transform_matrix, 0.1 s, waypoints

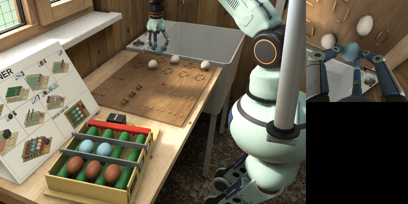R 528 -297 95, 0 0 -100, 100 -1 0, 30, tips 0 -46 147, 9 6 147, -11 7 148. Base. Camera -12 955 650, 34 -77 -55, -91 -41 0
matrix: 0.011 1.000 0.002 0.528 1.000 -0.011 0.002 -0.297 0.002 0.001 -1.000 0.095; gripper: 0.030; thumb: 0.000 -0.046 0.147; index: 0.009 0.006 0.147; middle: -0.011 0.007 0.148
base: 0.000 0.000 0.000

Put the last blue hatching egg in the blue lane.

matrix: 0.000 1.000 -0.001 0.510 1.000 0.000 0.004 -0.224 0.004 -0.001 -1.000 0.101; gripper: 0.016; thumb: 0.000 -0.040 0.146; index: 0.006 0.002 0.145; middle: -0.008 0.005 0.147
